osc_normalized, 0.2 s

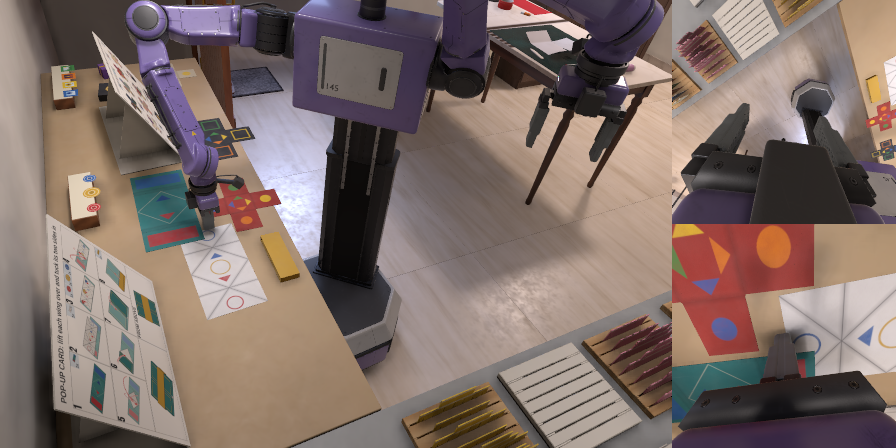R 364 -311 813, 0 0 -100, 73 68 0, 0. L 426 425 1305, 0 0 -100, 0 -100 0, 94. Base. Camera 1204 221 1726, -72 -16 -68, -29 95 8

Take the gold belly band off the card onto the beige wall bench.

[0.064, 0.060, 0.004, 0.000, 0.000, 0.000, 1.00, 0.000, 0.000, 0.000, 0.000, 0.000, 0.000, -1.00, 0.000, 0.000, 0.000]
